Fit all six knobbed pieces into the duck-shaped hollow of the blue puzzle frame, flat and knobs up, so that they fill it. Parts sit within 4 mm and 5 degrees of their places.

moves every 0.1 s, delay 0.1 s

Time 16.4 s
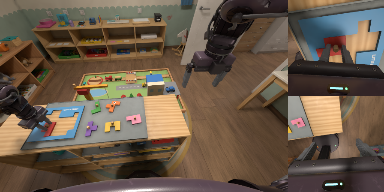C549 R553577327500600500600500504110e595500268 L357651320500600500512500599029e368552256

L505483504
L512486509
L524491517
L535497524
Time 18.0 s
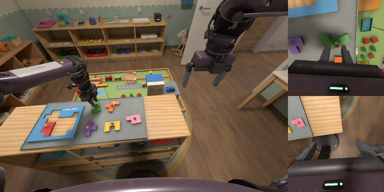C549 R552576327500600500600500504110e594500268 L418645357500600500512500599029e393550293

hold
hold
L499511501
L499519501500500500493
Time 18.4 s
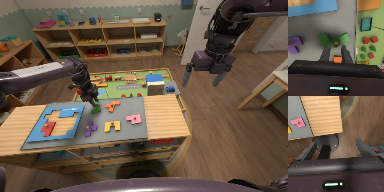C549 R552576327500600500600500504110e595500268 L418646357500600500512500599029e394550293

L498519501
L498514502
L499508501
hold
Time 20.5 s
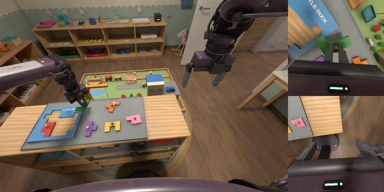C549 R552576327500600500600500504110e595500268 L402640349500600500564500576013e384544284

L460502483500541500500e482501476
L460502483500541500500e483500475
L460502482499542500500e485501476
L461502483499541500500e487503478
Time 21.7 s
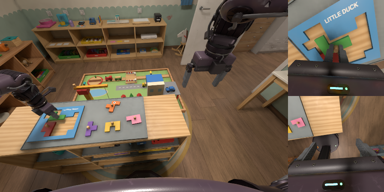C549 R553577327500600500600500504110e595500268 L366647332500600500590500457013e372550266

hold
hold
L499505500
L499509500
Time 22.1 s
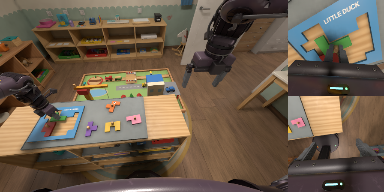C549 R553577327500600500600500504110e595500268 L366648332500600500590500457013e372551266

L500510501
L500509502
L500507502
hold
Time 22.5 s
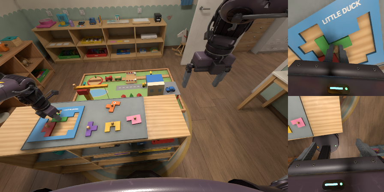C549 R553577327500600500600500504110e595500268 L367651332500600500590500457013e372552267

hold
hold
L499502502500500500516
hold
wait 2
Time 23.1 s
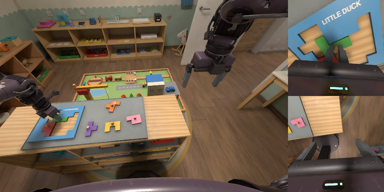C549 R553577327500600500600500504110e595500268 L367652332500600500590500457019e372552267

hold
hold
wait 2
L498492501
L500482501
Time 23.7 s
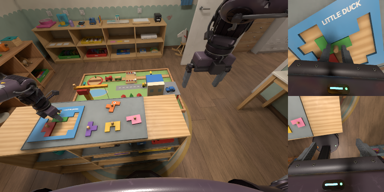C549 R553577327500600500600500504110e595500268 L367651332500600500590500457029e372552267

L506481501
L513486500
L527492499
L540497498
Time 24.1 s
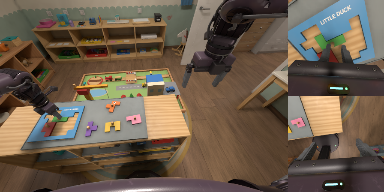C549 R553577327500600500600500504110e595500268 L372643332500600501590501457029e371549264

L551500497
L559501496e503496506
L562502495e506494512
L562502495e509494517
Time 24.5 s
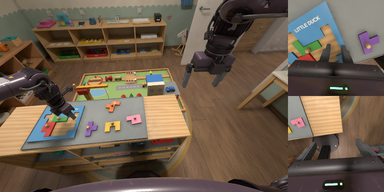C549 R553577327500600500600500504110e595500268 L396642330499600500590501457029e372548265

L562502495
L562502495
L562502496
L561502496
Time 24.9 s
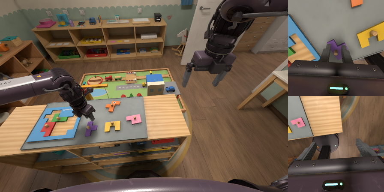C549 R552576327500600500600500504110e595500268 L424641327499600500590501457029e377547275

L555502496
L546503496e525496527
L531509498
L518514500
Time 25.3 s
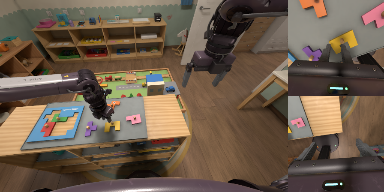C549 R552576327500600500600500504110e594500268 L447642325499600500590501457029e387547288

L507511500
hold
hold
hold
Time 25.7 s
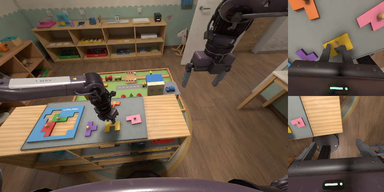C549 R552576327500600500600500504110e594500268 L450646324499600500590501457029e391548291

hold
hold
L499510502
L499518501500500499493
L499518501
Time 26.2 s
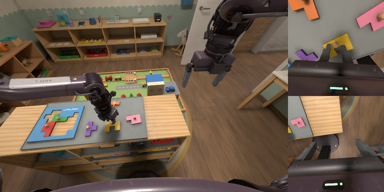C549 R552576327500600500600500504110e594500268 L450647325500600500590500457029e391549291

L499513502500500500500
L499508500
hold
hold
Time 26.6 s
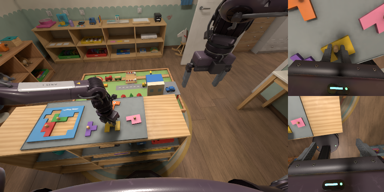C549 R552576327500600500600500504110e594500268 L450652325500600500590500457022e392552292

L499501501500500500478
hold
hold
hold
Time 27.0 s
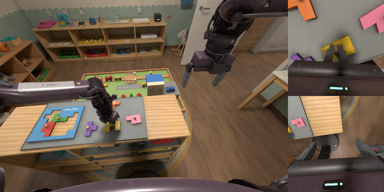C549 R552576327500600500600500504110e594500268 L450652325500600500590500457013e392552292

hold
L499502501
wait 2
L499492501
L498482501
L493477500500497500500
L485477499500492500500
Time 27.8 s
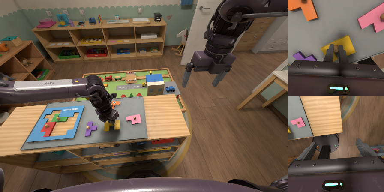C549 R552577327500600500600500504110e594500268 L450648325500600500590500457013e391550291

L471482499500485500500
L457490497499478500500
L446497496499472500500
L440500496500469500500e474502463
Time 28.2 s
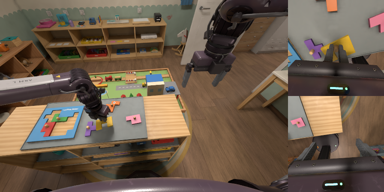C549 R552576327500600500600500504110e594500268 L438640323500600500598500478013e382547282

L437502495500467500500e478501463
L437502495499466500500
L438502495500467500500
L437502495500467500500
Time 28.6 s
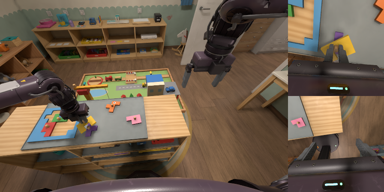C549 R552577327500600500600500504110e595500268 L411640321500600500596500528013e371550264

L437502495500467500500
L438502495499468501500
L445502496499471501500
L454502497500476500500
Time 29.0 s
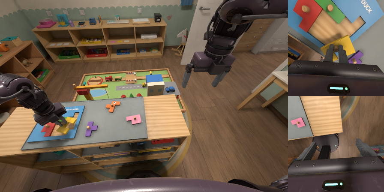C549 R553577327500600500600500504110e595500268 L384640319500600500570500572013e367553251

L468504498500483500500
L480509499499490501500
L490518500499496501500
L497524501499499500500
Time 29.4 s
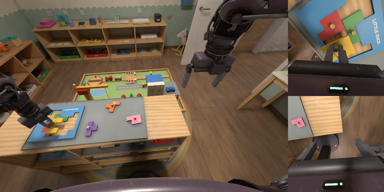C549 R553577327500600500600500504110e595500268 L369642317500600499547500588013e366554249

L499517501
hold
L499502501
hold
